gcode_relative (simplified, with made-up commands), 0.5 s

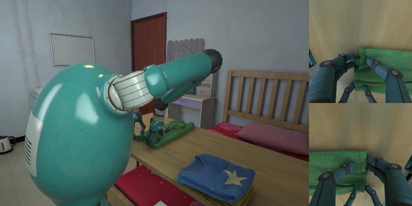R 304 -47 840, -1 21 -98, -100 -6 0, 27, tips 0 -23 145, 12 22 146, -12 22 147. L 297 79 839, 1 -21 -98, 100 5 0, 27, tips 0 23 145, 12 -21 146, -12 -21 147. Base. Camera -276 -666 1273, 66 71 -24, 73 -68 1

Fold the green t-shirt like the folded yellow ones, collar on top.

T1 G91 G1 X2.7 Y0.0 Z-1.7 A0.0 B0.0 C0.0 S17.1
T1 M100 (thumb) 0.0 5.4 0.2
T1 M100 (index) 0.0 -4.7 0.3
T1 M100 (middle) 0.0 -5.1 0.1
T2 G91 G1 X2.3 Y-0.1 Z-1.2 A0.0 B0.0 C0.0 S17.9
T2 M100 (thumb) 0.0 -4.2 0.8
T2 M100 (index) 0.0 4.1 0.6
T2 M100 (middle) 0.0 6.1 0.1
